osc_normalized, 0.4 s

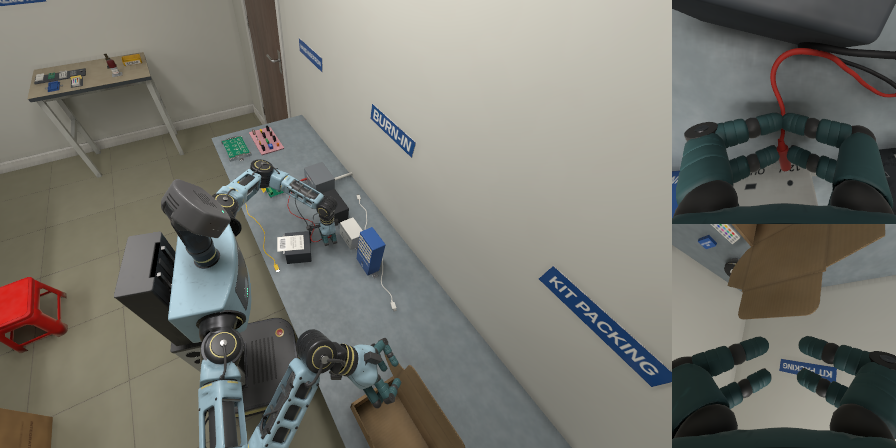R 464 -387 393, 77 -28 -58, 24 96 -14, 25, tips 19 -20 109, 19 20 109, -19 20 109, -19 -20 109. L 448 283 31, 0 -1 -100, -9 100 -1, 0, tips 19 5 108, 19 -8 108, -19 -12 108, -19 10 108. Base. Camera 281 -506 1146, 16 61 -78, 97 -23 2

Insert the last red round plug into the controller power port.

[0.002, 0.001, 0.000, 0.000, 0.000, 0.000, 0.55, 0.000, 0.000, 0.000, 0.000, 0.000, 0.000, 0.000, 0.000, 0.000, 0.000, 0.000, 0.000, 0.008, 0.002, -0.006, 0.000, 0.000, 0.000, 1.00, 0.000, 0.000, 0.000, 0.000, 0.000, 0.000, 0.000, 0.000, 0.000, 0.000, 0.000, 0.000, 0.000, 0.000, 0.000]
